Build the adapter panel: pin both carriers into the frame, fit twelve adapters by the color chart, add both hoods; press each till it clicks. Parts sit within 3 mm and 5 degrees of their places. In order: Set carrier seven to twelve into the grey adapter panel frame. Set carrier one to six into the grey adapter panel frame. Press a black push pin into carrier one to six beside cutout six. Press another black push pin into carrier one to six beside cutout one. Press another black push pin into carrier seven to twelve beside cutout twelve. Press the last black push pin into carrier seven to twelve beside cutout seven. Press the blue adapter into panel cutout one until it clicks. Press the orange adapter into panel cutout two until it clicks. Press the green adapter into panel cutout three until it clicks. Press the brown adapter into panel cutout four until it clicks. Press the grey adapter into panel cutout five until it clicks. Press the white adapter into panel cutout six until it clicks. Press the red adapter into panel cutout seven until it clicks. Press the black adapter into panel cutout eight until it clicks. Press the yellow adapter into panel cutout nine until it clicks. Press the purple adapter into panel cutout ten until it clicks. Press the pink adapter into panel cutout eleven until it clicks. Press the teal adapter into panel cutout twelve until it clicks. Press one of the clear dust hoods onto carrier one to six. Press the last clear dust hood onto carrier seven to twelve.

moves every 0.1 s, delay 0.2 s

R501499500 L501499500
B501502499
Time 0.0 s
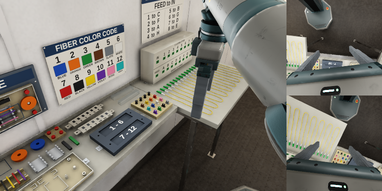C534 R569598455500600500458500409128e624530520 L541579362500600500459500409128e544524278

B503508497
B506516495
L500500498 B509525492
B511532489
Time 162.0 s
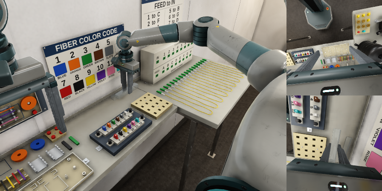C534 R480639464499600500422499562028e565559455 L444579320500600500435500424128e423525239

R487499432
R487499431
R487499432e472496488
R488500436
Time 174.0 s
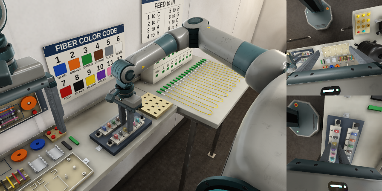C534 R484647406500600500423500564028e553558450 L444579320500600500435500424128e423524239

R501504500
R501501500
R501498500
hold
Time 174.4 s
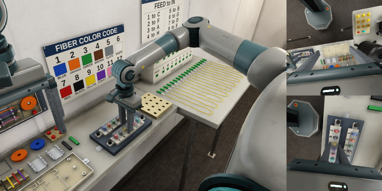C534 R484647406500600500423500564028e553558450 L444580320500600500435500424128e423524239

R501498499
hold
hold
R501498499500499500500
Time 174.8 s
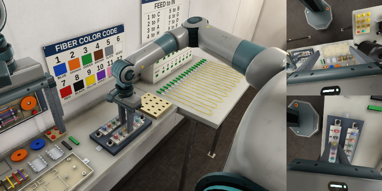C534 R484647406500600500423500564028e553558450 L444579320500600500435500424128e423524239

hold
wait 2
R501498499500500500514
hold
hold
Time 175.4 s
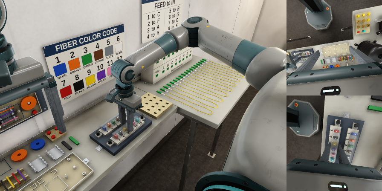C534 R484647406500600500423500563040e553558450 L444579320500600500435500424128e423524239

hold
R501498501
R501490500
R502479500
R506465496
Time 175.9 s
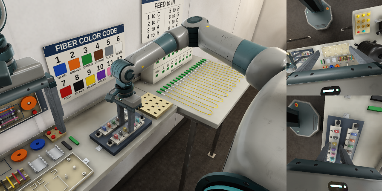C534 R484646406500600500423500563042e553557450 L444579320500600500435500424128e423524239

R512456491
R521454483
R528457477e512471500
R529466477
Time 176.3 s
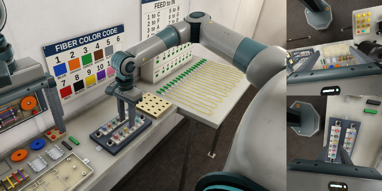C534 R485637405500600500423500564042e555552451 L444579320500600500435500424128e423524239

R524475481
R515486489
R508494495
hold
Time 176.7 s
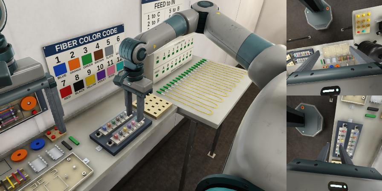C534 R494624397499600500423499563042e559543451 L444579320500600500435500424128e423524239

hold
hold
hold
hold
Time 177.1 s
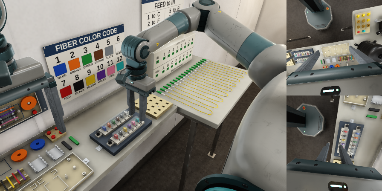C534 R496623396500600500423500563042e560542451 L444579320500600500435500424128e423524239

hold
hold
hold
hold
